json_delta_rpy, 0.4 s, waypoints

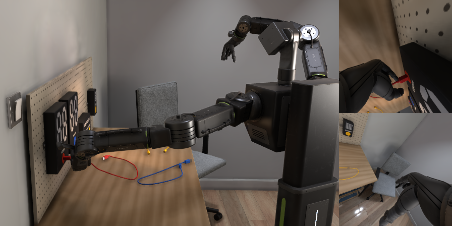R 562 -94 450, 0 0 -100, 100 0 0, 81, tips 13 -10 103, 18 89 104, 3 90 105, -11 90 102, -24 88 86. L 263 780 161, 100 1 -2, 2 3 100, 11, tips 12 -21 104, 13 -55 105, 6 -36 62, -8 -34 55, -18 -32 50. Base. Camera -1047 1078 654, 86 -45 -24, -46 -89 3

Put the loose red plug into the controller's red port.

{"right": {"position": {"x": -0.3, "y": -0.6, "z": 0.1}, "rotation": {"roll": 0.1, "pitch": -0.1, "yaw": 0.0}}, "left": {"position": {"x": -26.1, "y": -11.2, "z": 6.4}, "rotation": {"roll": 0.1, "pitch": -0.2, "yaw": 0.0}, "grip": 0.13, "thumb": {"thumb_x": 0.2, "thumb_y": -0.3, "thumb_z": 0.8}, "index": {"index_x": -0.1, "index_y": -0.3, "index_z": -0.5}, "middle": {"middle_x": 0.0, "middle_y": 0.0, "middle_z": 0.1}, "ring": {"ring_x": -0.1, "ring_y": -0.8, "ring_z": -0.5}, "little": {"little_x": 0.4, "little_y": -0.1, "little_z": -0.6}}, "base": {"forward": 0.0, "left": -0.2, "turn_left": 0.0}}
